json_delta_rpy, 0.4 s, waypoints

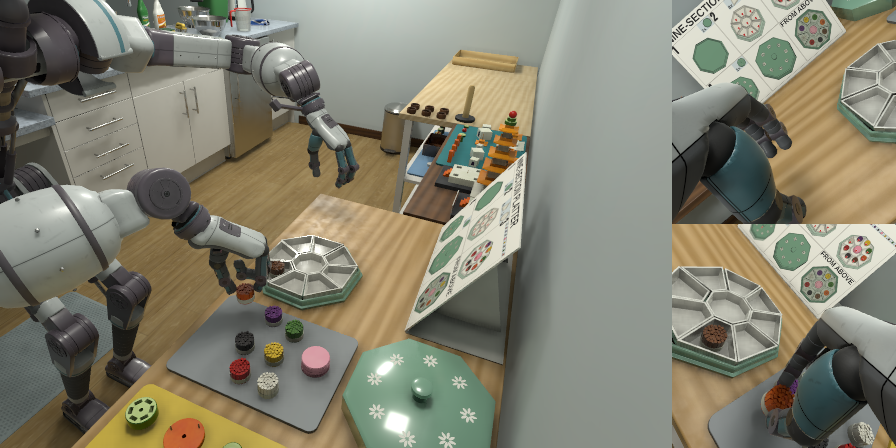R 687 -64 87, 1 1 -100, 87 50 2, 17, tips 22 31 153, 23 82 155, 9 54 84. L 677 356 136, 0 0 -100, -98 17 1, 59, tips 21 -18 153, 33 -98 154, 9 -98 154. Base. Camera 1072 -576 647, -31 78 -55, 92 39 5

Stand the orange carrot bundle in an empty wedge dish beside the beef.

{"right": {"position": {"x": 40.5, "y": 88.5, "z": 3.3}, "rotation": {"roll": -0.1, "pitch": 0.1, "yaw": 0.0}, "grip": 0.01, "thumb": {"thumb_x": 0.0, "thumb_y": 6.2, "thumb_z": -0.9}, "index": {"index_x": 0.7, "index_y": -5.7, "index_z": -1.1}, "middle": {"middle_x": 0.0, "middle_y": 0.5, "middle_z": -0.5}}, "left": {"position": {"x": 0.6, "y": 0.6, "z": -0.7}, "rotation": {"roll": -0.5, "pitch": 0.1, "yaw": -0.5}, "thumb": {"thumb_x": 0.1, "thumb_y": 0.3, "thumb_z": 0.0}, "index": {"index_x": 0.0, "index_y": -0.2, "index_z": 0.0}, "middle": {"middle_x": 0.0, "middle_y": -0.1, "middle_z": 0.0}}, "base": {"forward": 1.0, "left": 0.2, "turn_left": 0.0}}
